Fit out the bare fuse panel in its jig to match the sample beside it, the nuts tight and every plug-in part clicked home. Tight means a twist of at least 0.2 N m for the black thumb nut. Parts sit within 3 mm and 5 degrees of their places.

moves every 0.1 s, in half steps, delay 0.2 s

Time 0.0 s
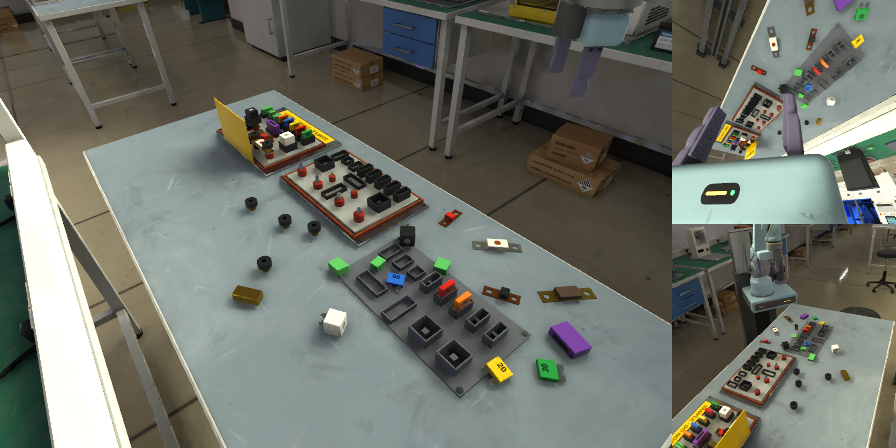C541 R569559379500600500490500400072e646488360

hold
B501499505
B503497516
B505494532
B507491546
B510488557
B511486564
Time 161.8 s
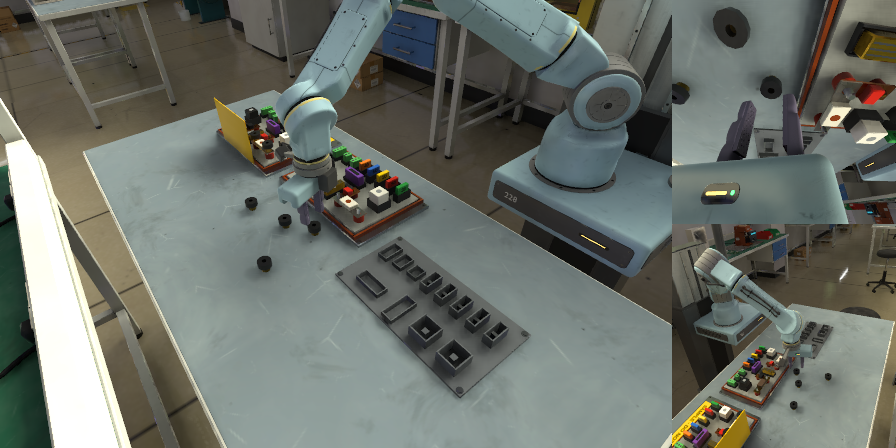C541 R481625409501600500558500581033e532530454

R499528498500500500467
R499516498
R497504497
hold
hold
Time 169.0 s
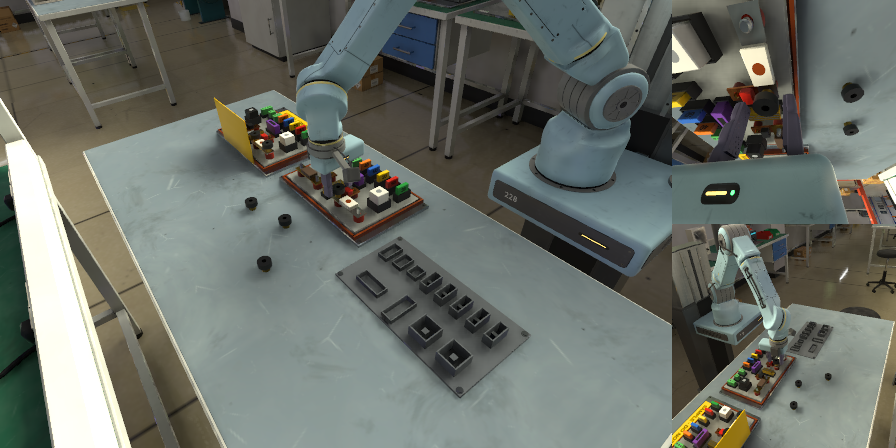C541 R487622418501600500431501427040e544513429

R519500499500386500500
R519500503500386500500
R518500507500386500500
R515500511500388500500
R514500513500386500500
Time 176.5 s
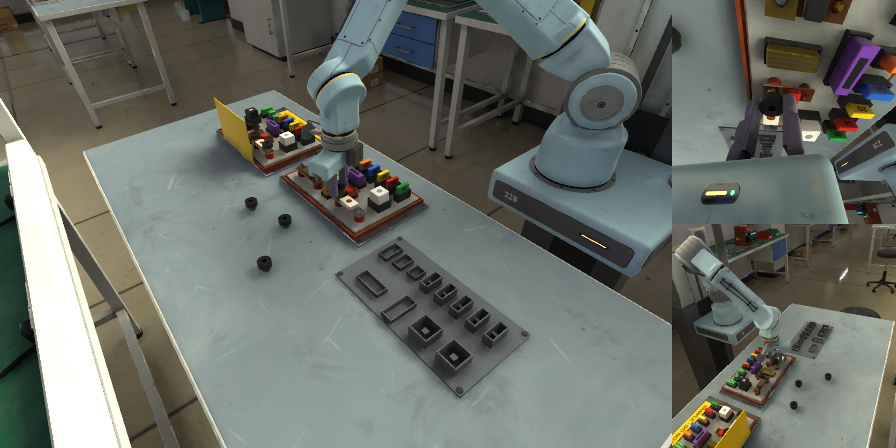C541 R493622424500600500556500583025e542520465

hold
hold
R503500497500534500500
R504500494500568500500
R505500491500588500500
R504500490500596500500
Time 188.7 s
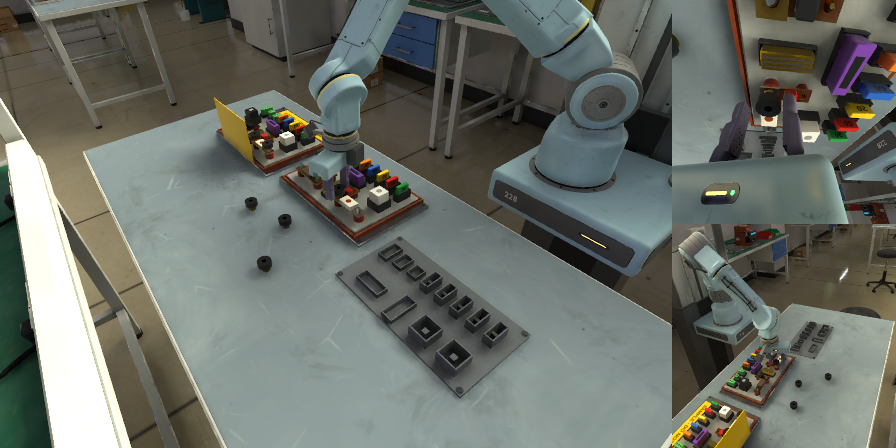C541 R493623425500600500557500582036e543518461

hold
hold
hold
R501500497500534500500
R504500494500570500500
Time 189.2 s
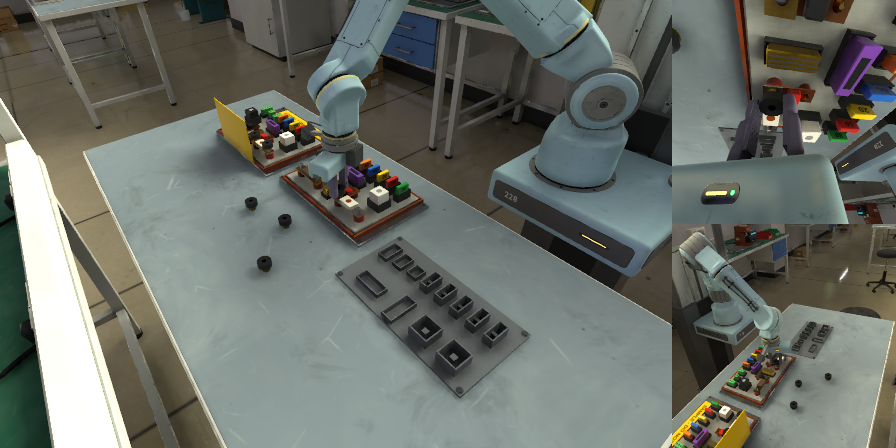C541 R493623424500600500556500583025e542518461

R505500491500590500500
R504500490500602500500
R502500488500606500500e505488465
R500500489500608500500
R497500488500610500500
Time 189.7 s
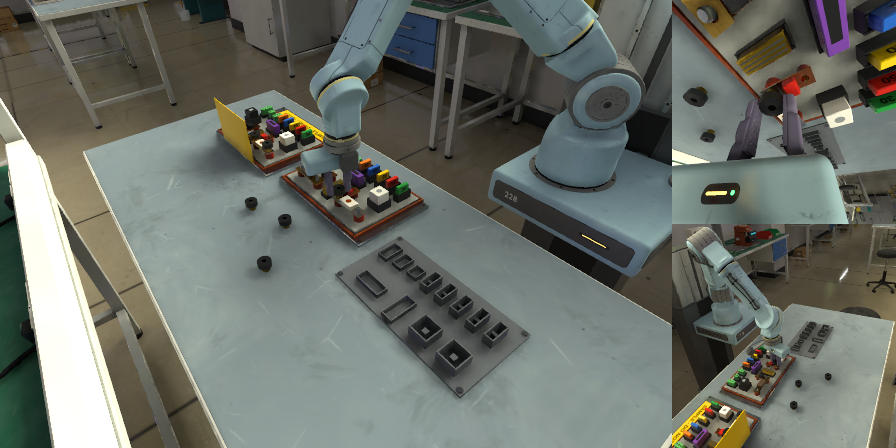C541 R494623422500600500597500523025e543515454

R495500489500610500500
R494500490502610499500
R491500493502612499500
R489500494500614500500
R488500497500614500500
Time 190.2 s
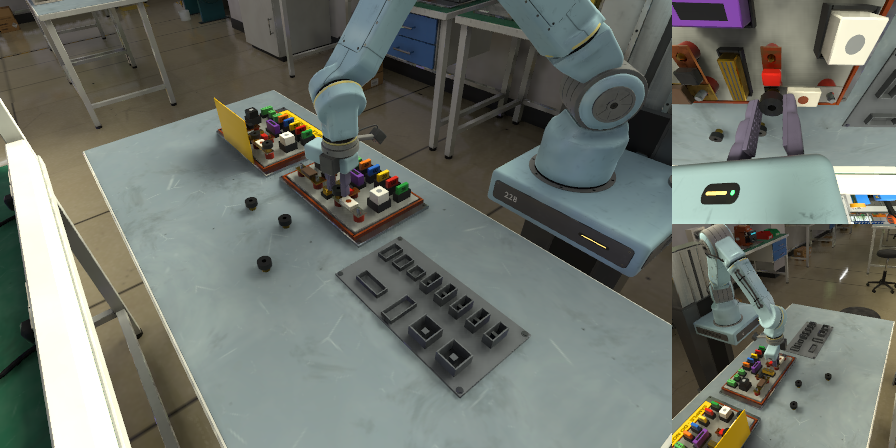C541 R493623419501600500568500427025e544513443

R488500498500612500500
R488500503500612500500e499502466
R489500505502612499500e499504468
R490500506502612499500
R490500508500612500500
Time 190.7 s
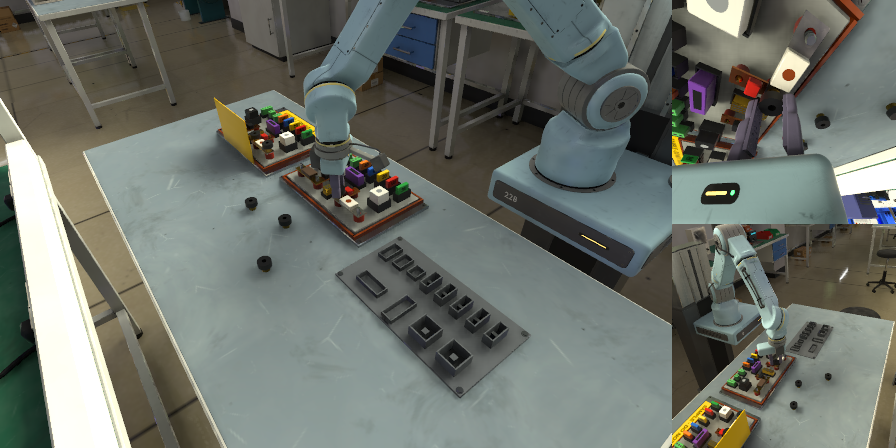C541 R490623419501600500468500405025e545512432

R494500511502612499500
R497500512502612499500
R498500512502612499500
R501500513502610499500
R503500512500610500500
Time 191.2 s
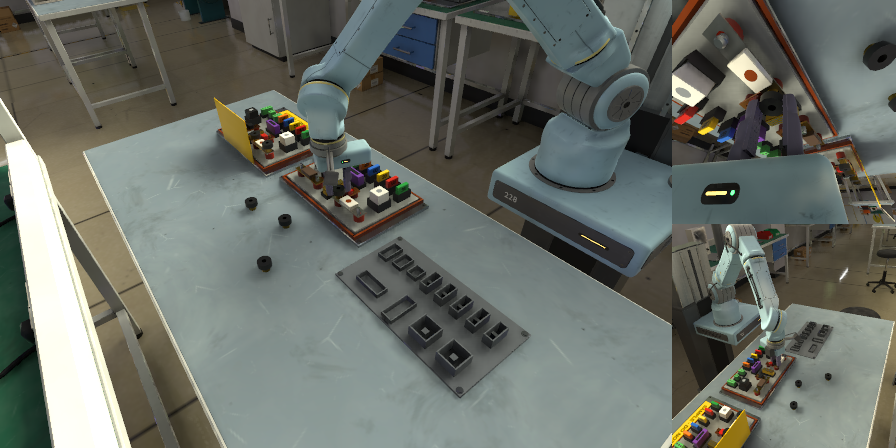C541 R488623421501600500401501484025e545514421

R505500511500602500500
R506500508500590500500e504504472
R504500505500558500500e503502486
R502500504500522500500
hold
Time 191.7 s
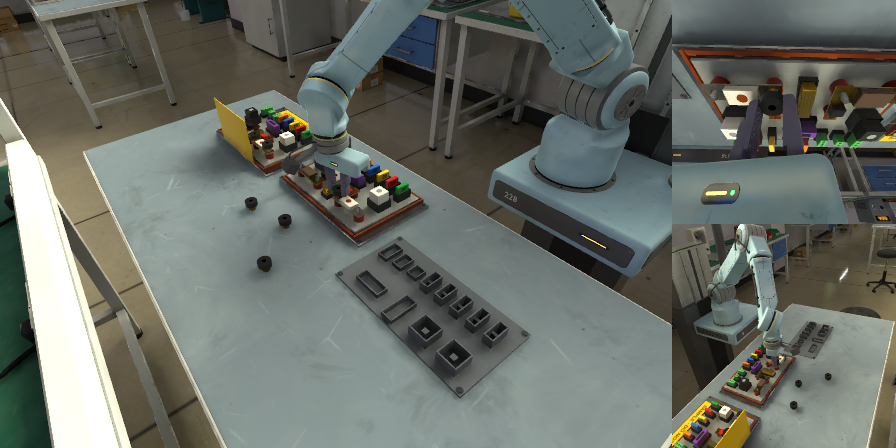C541 R489623424501600499428501569024e547515412

hold
R498500501500502500513
R499500503500500500500
R495500504
R495498504
R497484503
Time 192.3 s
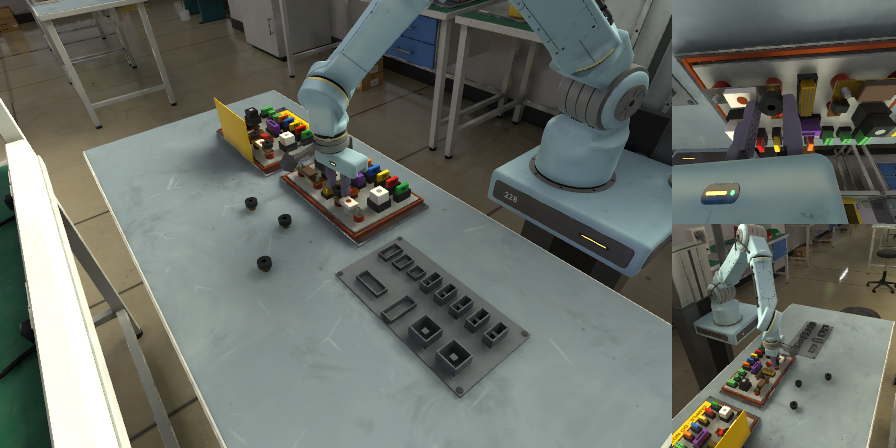C541 R489623424501600499431501572032e547515411

R497468499500494500500
R494464490500472500500
R488468481500448500500
R483480475502430499500
R481492471500420500496
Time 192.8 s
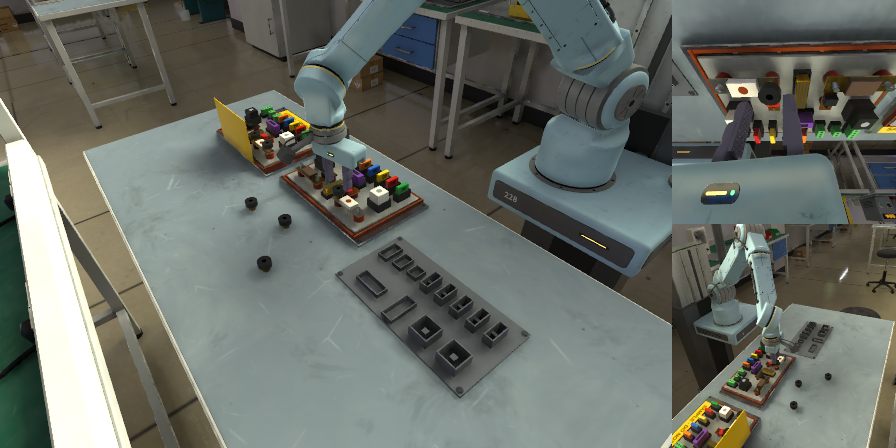C541 R487617424500600499424501565037e549513412

R481502469500418500500
R479504472500418500500
R481506471500418500500
R479508472500418500500
R481510469500418500500
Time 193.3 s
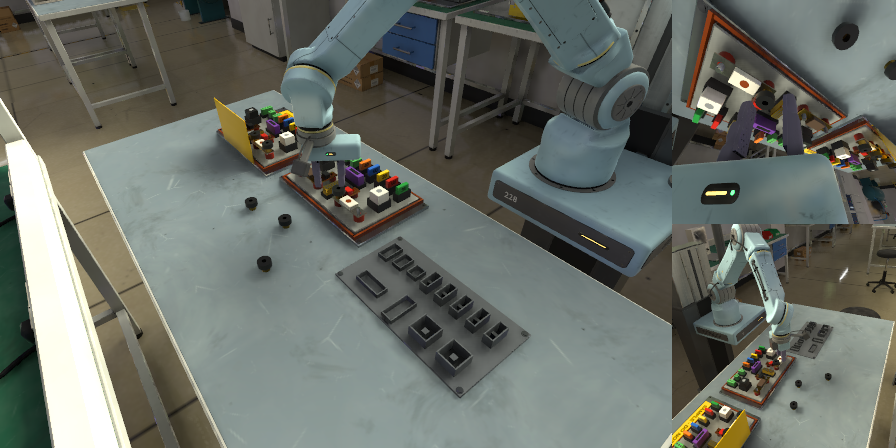C541 R482615416501600500400501497033e547514416

R481510469500416500500
R481508471500418500500
R479510472500418500500e478518520
R479510472500418500500e478520520
R481510471498418501500
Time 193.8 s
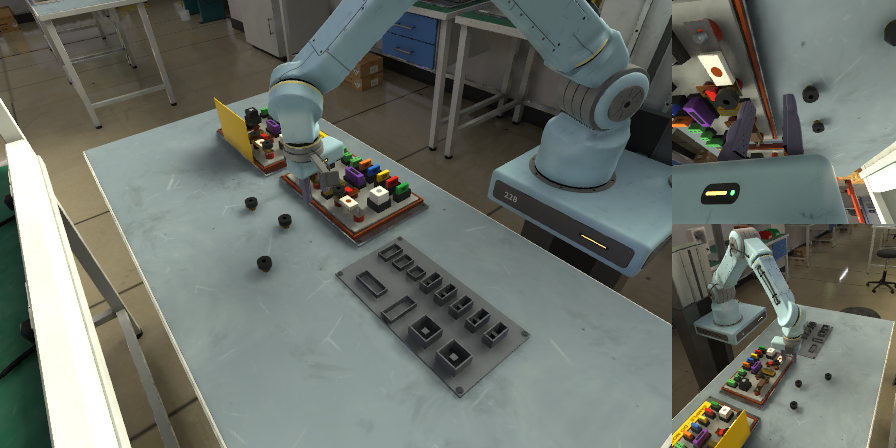C541 R477618408501600500433501426033e542518419

R481508469498418501500
R481508471500416500500
R481510471500418500500
R481510469500418500500
R479508472500418500500
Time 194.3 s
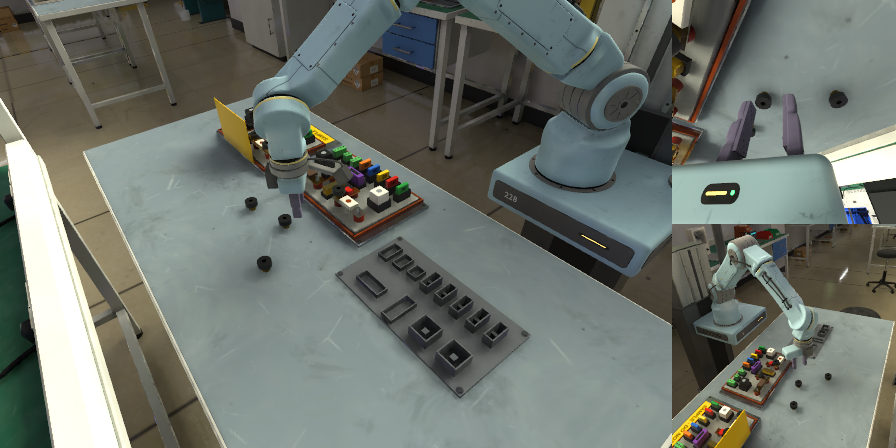C541 R472620400501600500506500400033e536524423

R481510471500418500500
R481510471498416501500
R481510469498416501500
R481508471500418500500
R481508471500420500500
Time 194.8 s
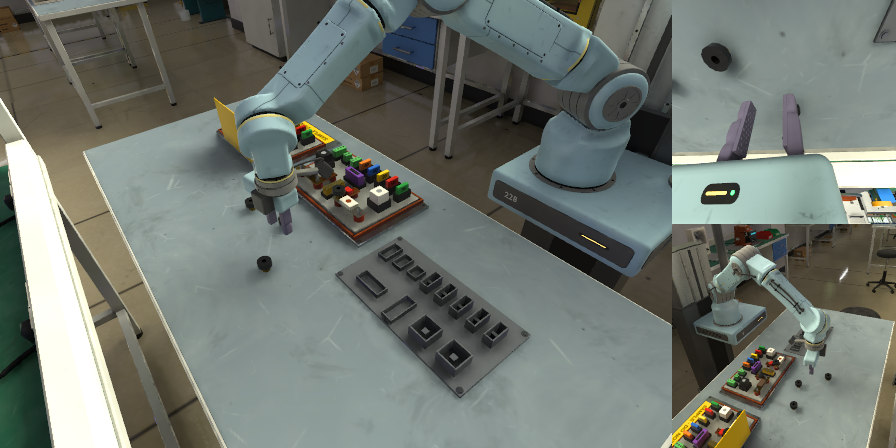C541 R466623392501600500576499435033e530532424

R480508474500424500500
R484508478498436501500
R489506483498452501500
R492504490500468500500
R498502494500484500500
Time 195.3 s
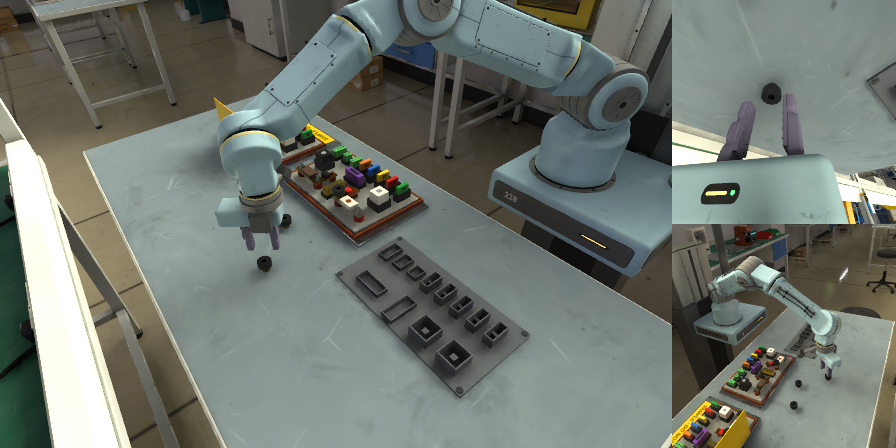C541 R461625384501600500600499502033e525541422

hold
R500498500
hold
R500504500
R500516500501500502500
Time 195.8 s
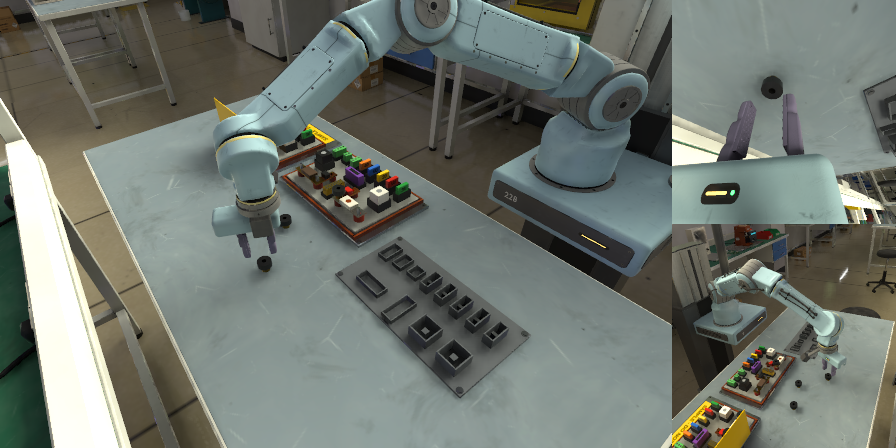C541 R460625383501600500599499516033e525543422

R502530499
R502534499
R500528500500500500467
R498516501
R496506500
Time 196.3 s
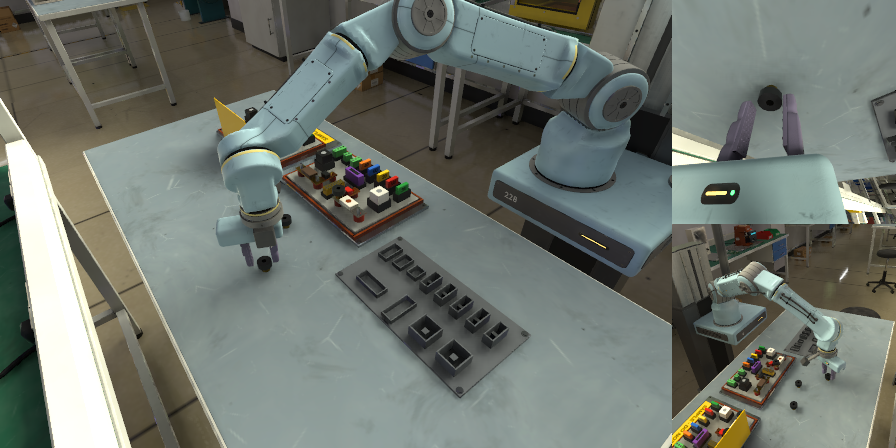C541 R460632383500600500599500516033e524545421

hold
hold
hold
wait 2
R500484500500498500500
R506470504500494500500
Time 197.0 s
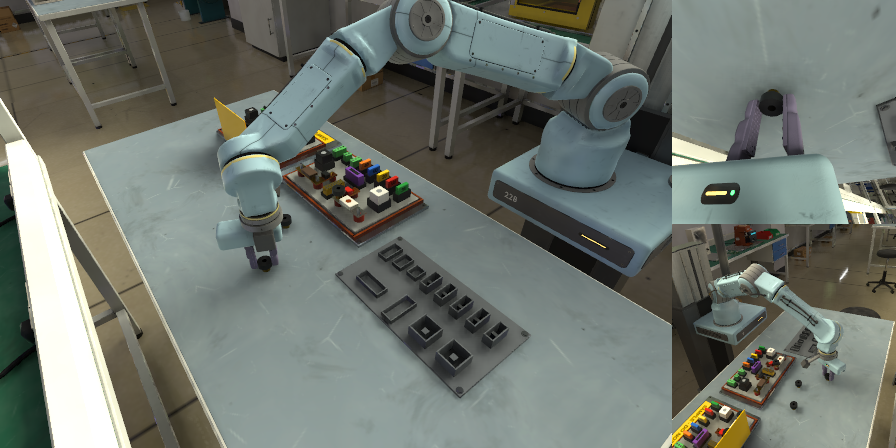C541 R460633383500600500599500516025e523547421

R528462521500474500500e517454534
R552464537500450500500e522438558
R568468547500434500500
R576476553500426500500
R578480556499422498500
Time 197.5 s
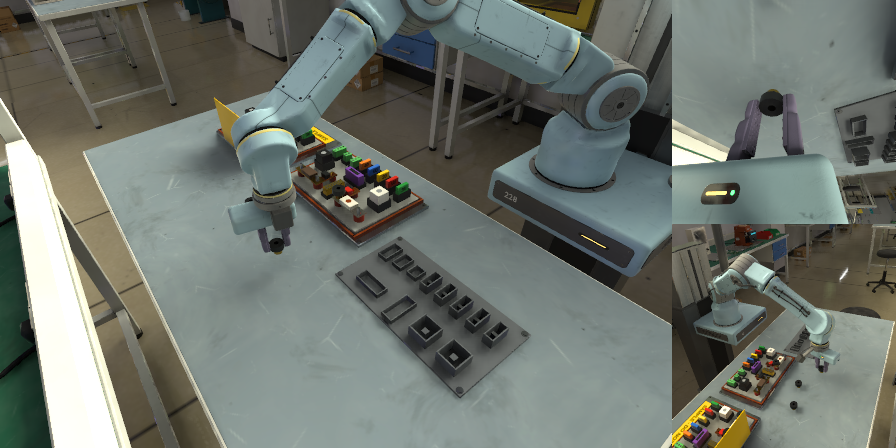C541 R468625388500600500591500542025e526538428

R578480556499422498500
R580480555500422500500
R578482552502424499500
R570486549502432499500
R556490540499444498500
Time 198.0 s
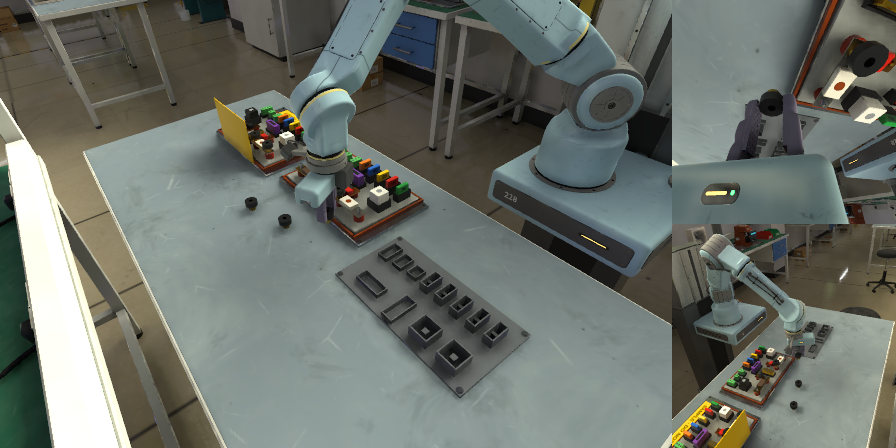C541 R489619403499600500539501592025e537521446

R537500526499464498500
R520510516500480500500
R507510506
hold
hold
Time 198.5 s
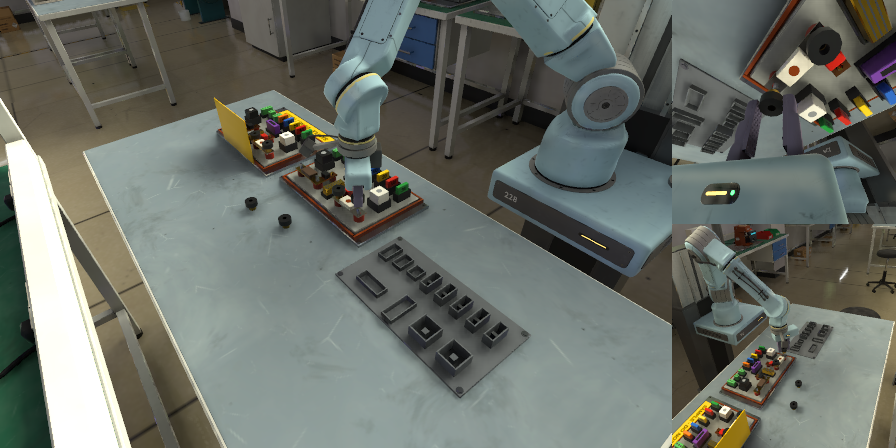C541 R500619411499600499501501600025e545514455

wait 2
R501502502501498497500
R502506504
R501510502
R500512500
R500514500
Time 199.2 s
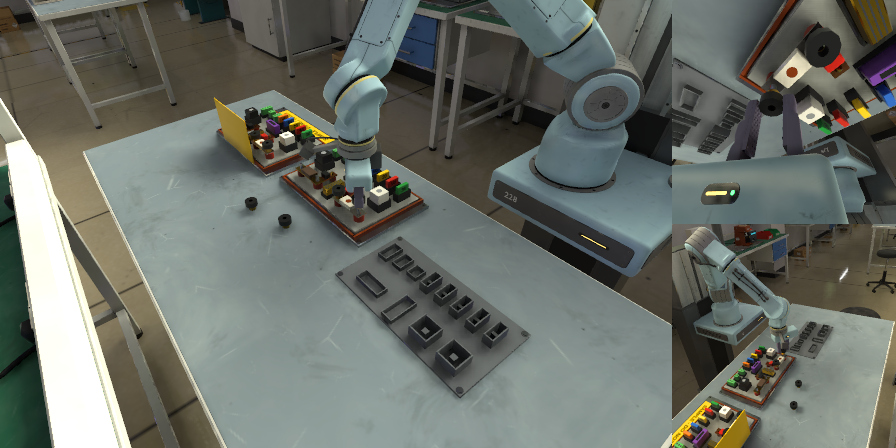C541 R501620412501600500501500600025e544515455

R500512500
R500508500
hold
hold
R504504500500532500500
R508504499502566499500e506490482
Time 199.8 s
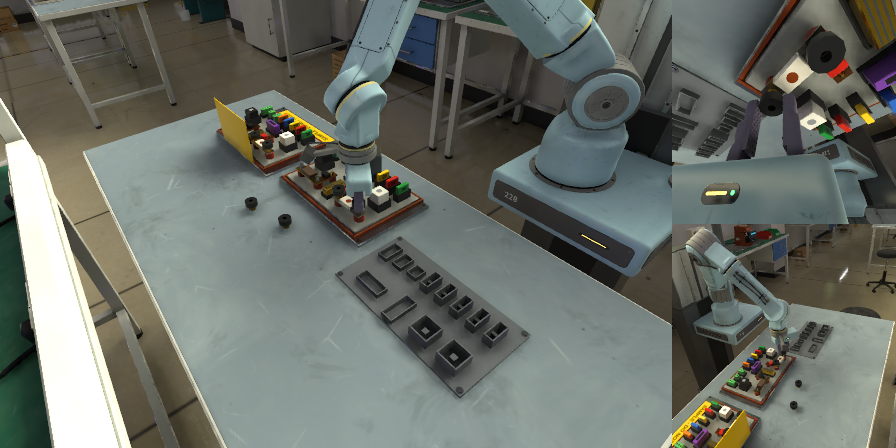C541 R501622412501600500501500600025e543516455

R509504496502588499500e507488475
R508504494500600500500e510484468
R508502492503606501500e510482461
R507502491503608501500e511484459
R504502490500608500500e510486457
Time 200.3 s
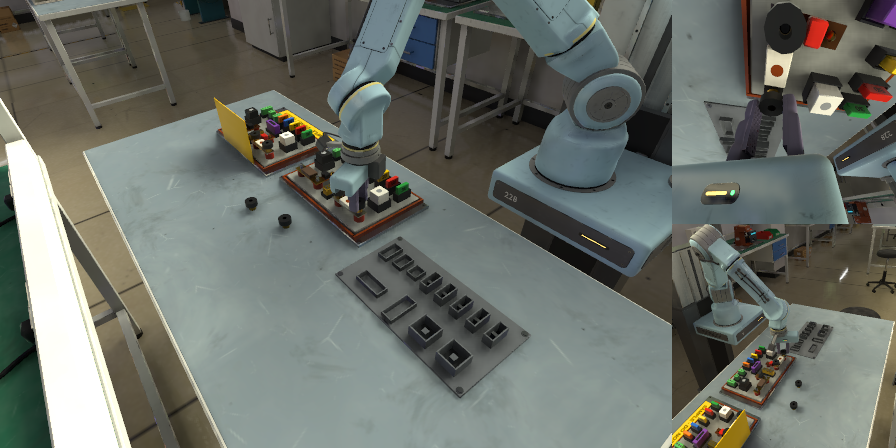C541 R502622411501600500559500581025e545513450

R502502488500608500500e510488457
R500502489500608500500
R497502488500608500500
R495502489502606499500
R494502492502608499500
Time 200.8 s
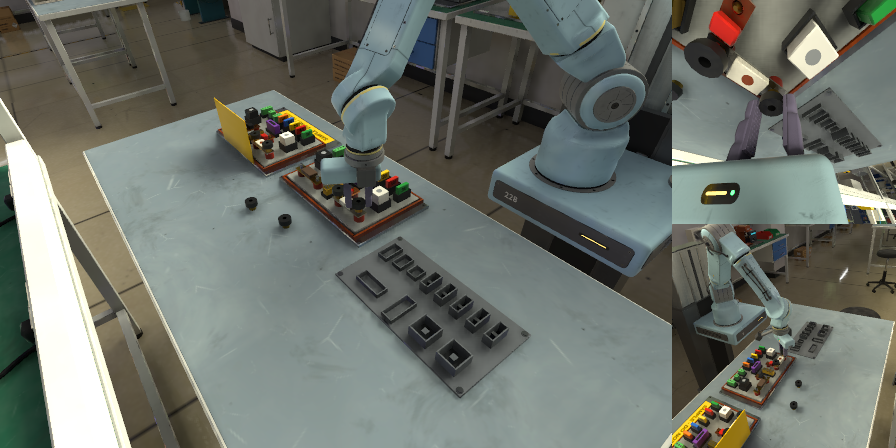C541 R504622408501600500600499492025e548510439

R491502493500606500500
R490502496500608500500
R488502498503608501500
R489502500502608499500
R488502503500606500500
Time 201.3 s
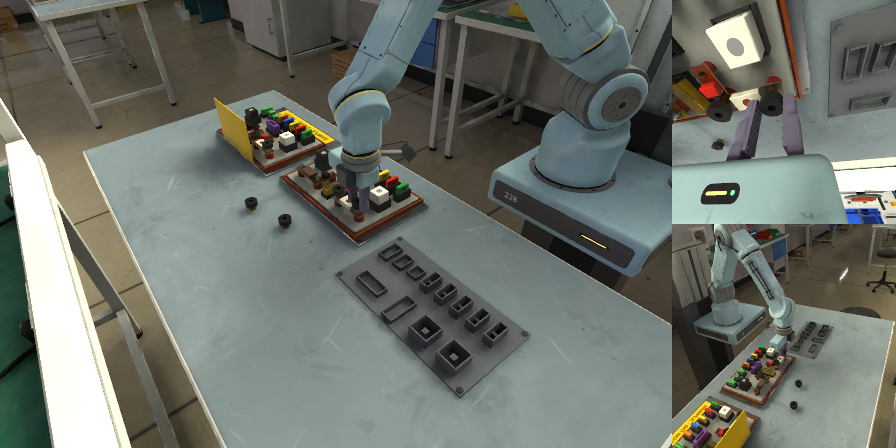C541 R502622405501600500546499411025e550509428

R489502505503608501500
R490502506502606499500
R490502508500608500500e503506471
R494502511502608499500e503506471
R495502513502606499500
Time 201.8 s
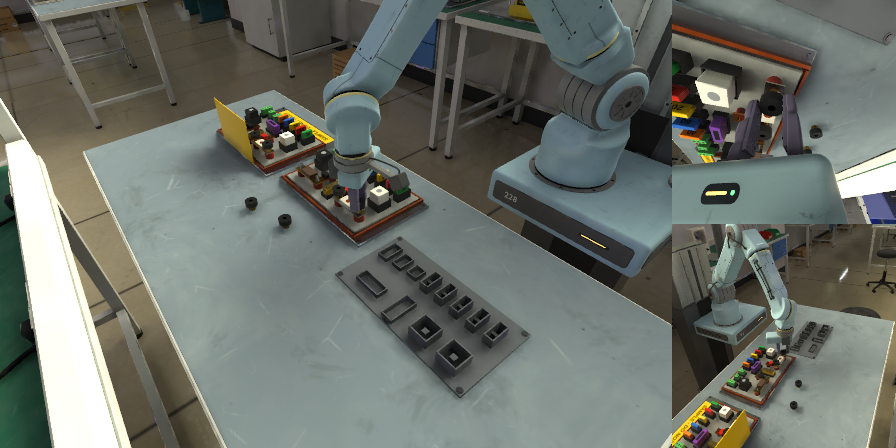C541 R499622406501600500448500414025e551509417

R497502514502608499500
R499502513502606499500
R504502514502604499500
R505502513502606499500
R506502510502594499500
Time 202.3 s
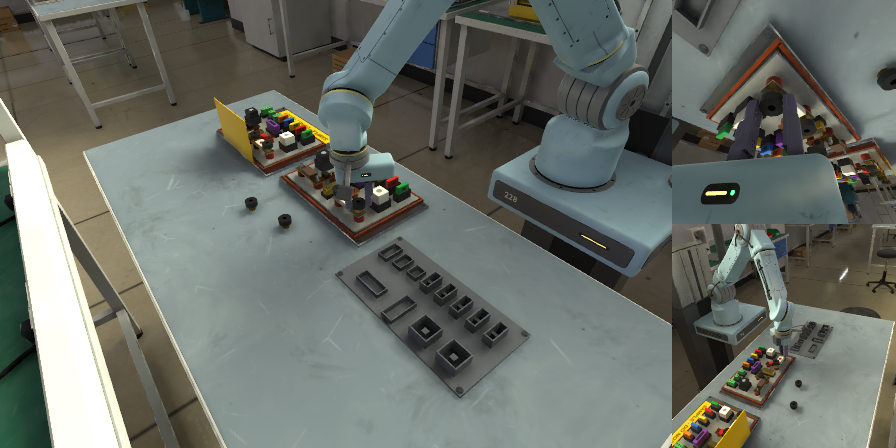C541 R497622408501600499400501500025e553511408

R506502508502580499515
R503502507502546499500
R498502505500508500500
R492500501500468500500
R488500497500432500500
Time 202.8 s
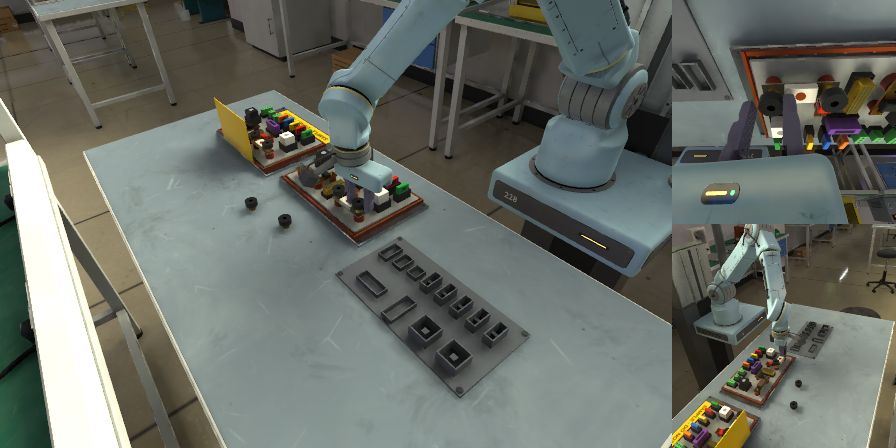C541 R498622411501600500429500570038e555513400

R489500489500406500500
R494500485500392500500e487492542
R497498482499388498500
R501498482499386498500
R506500482500386500500
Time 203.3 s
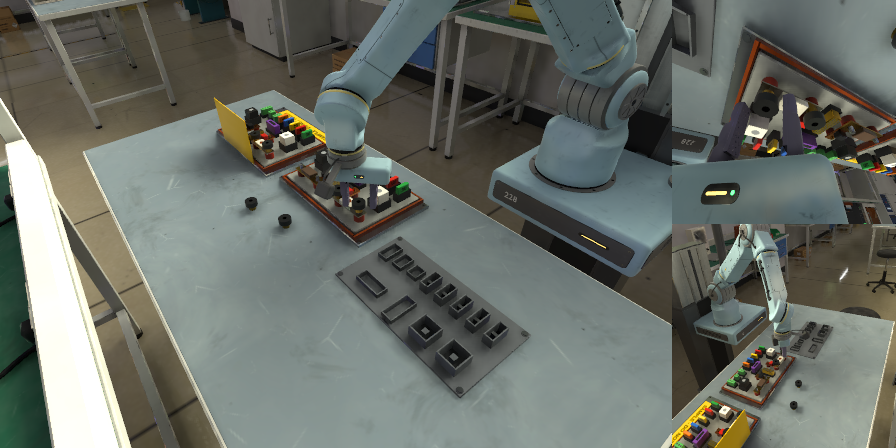C541 R496622409501600500401501512040e552512407

R510500483500386500500
R513500486499386498500
R515500489499386498500
R517500495498386501500
R518500497500388500500
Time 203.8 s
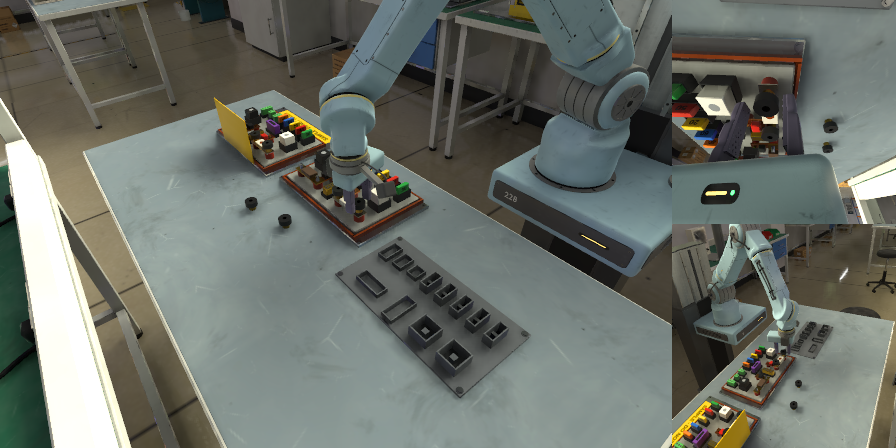C541 R498622404502600500445501417040e550510416

R518500501500386500500
R519500505499386498500
R517500510499388498500
R514500512500386500500e493500551
R511500515498384501500e492502553
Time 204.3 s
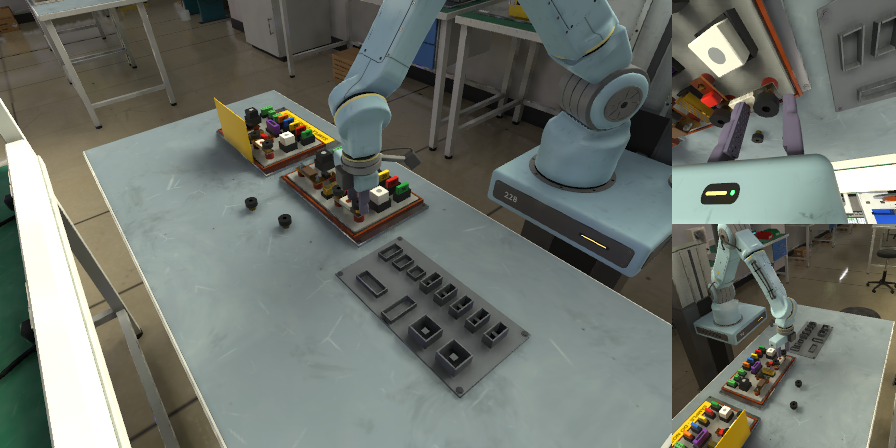C541 R503622404501600501549500413040e550508426

R508500518498386501500e493504551
R503502518500390500500
R499500518500390500500
R496500517499392498500
R494500516499396498500
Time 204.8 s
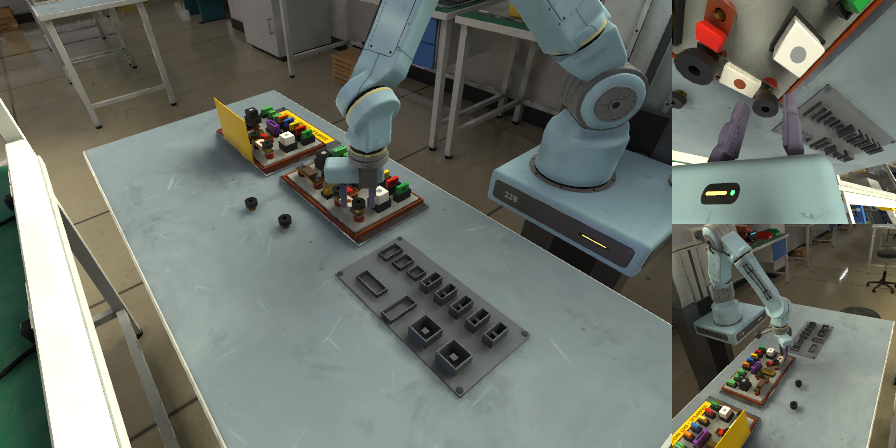C541 R505622408500600501600500502040e548509440

R488502514500402500500
R486500508500410500460
R489500500500440500500
R493500494500476500500
R497500493
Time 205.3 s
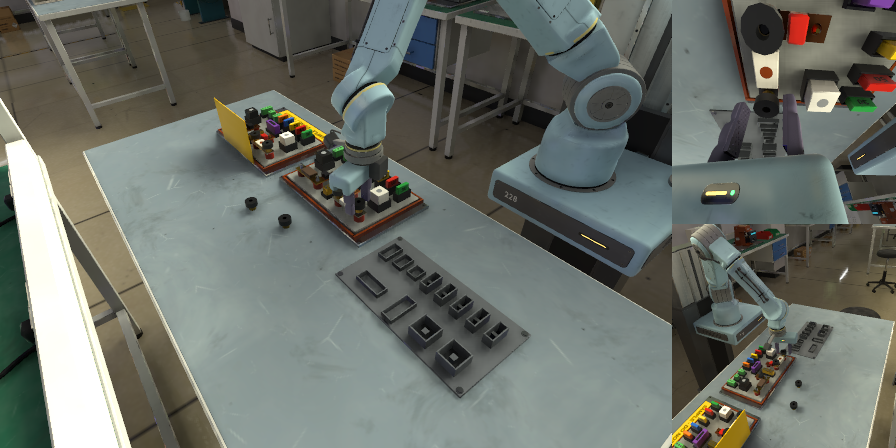C541 R503622412500600501555499584038e545513451

hold
hold
R503500497500534500500
R506500493500570500500
R507500491500592500500
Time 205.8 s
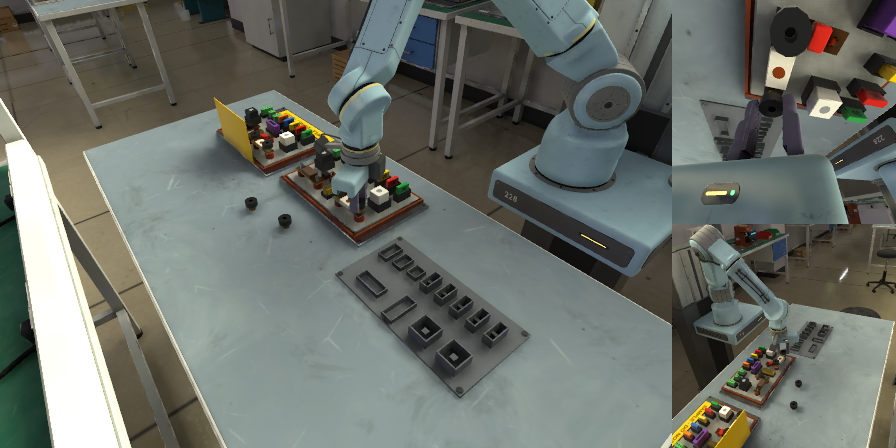C541 R502622411500600501545499589026e544514451

R506500489500604500500
R503500488500610500500
R501500487500616500500
R498500486500616500500e507494460
R495500487501616502500e507496460
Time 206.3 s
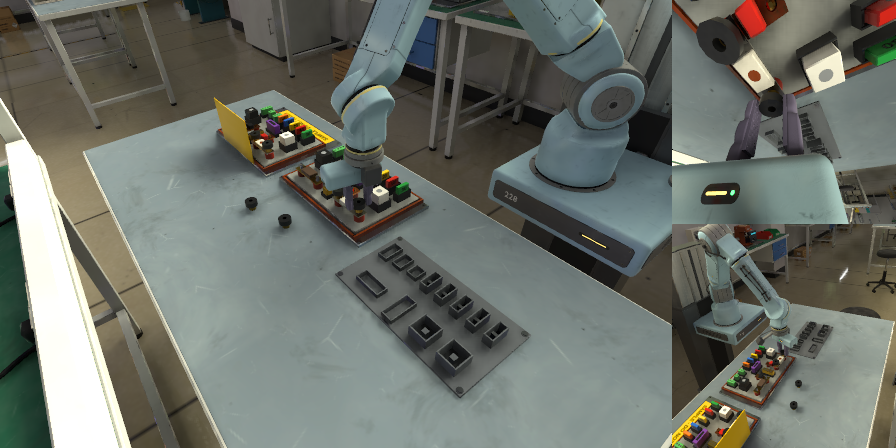C541 R504622409501600501597499524026e547510442

R493500488501618502500
R490500491501616502500
R489500494501616502500
R485500495503616501500
R485500500503614501500
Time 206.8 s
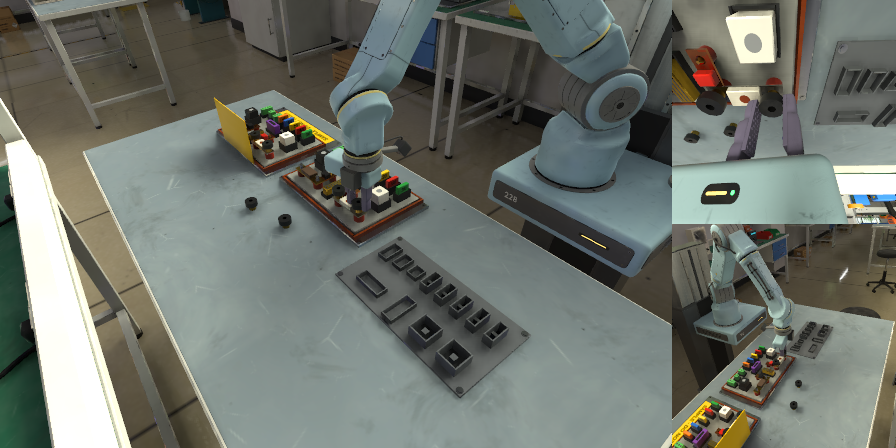C541 R503622406501600500565499424026e549509431

R486500502503616501500
R487500505503616501500
R489500509503616501500
R489500511503614501500
R493500514502616499500
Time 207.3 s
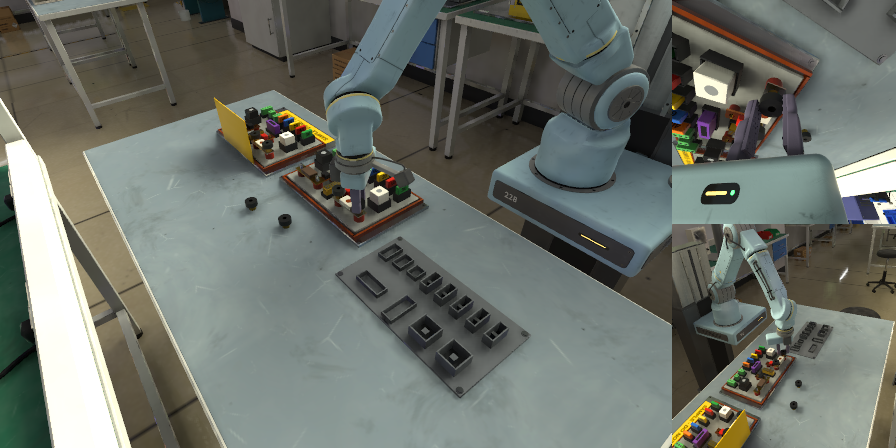C541 R499622405501600500461500408026e551509419

R495500515502614499500
R498500516502614499500e508506466
R501500517502616499500e508506466
R504500516502616499500e510508461
R505500513502604499500
